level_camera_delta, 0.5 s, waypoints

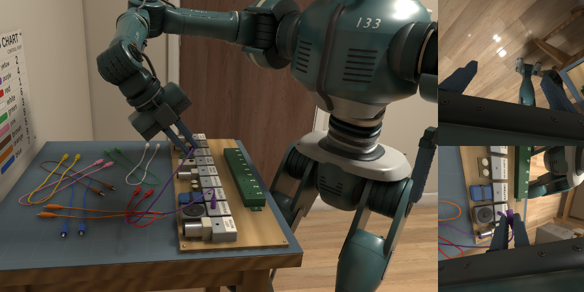R -45 281 686, 58 79 20, 71 -61 35, 10. L 309 217 372, 0 100 0, -72 0 69, 110. Base. Camera 444, 2 37 93, 100 -5 0

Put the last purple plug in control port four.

R528501587424453459490 L500500500500500500500 B500500500
